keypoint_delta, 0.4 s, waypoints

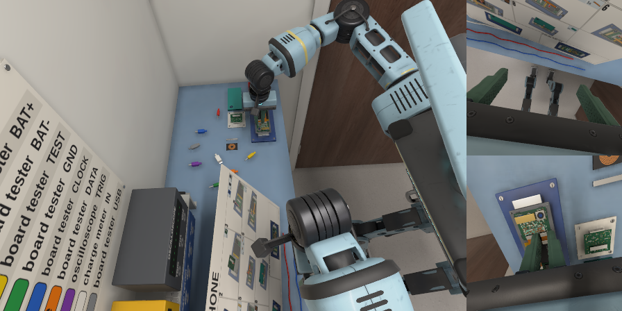R 32 755 649, 0 100 0, -100 0 -1, 12. L 87 579 132, 0 100 0, -5 0 100, 110. Base. Camera 796, -7 83 55, 100 9 0

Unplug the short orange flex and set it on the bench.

R500501499487499501511499501 L500500500
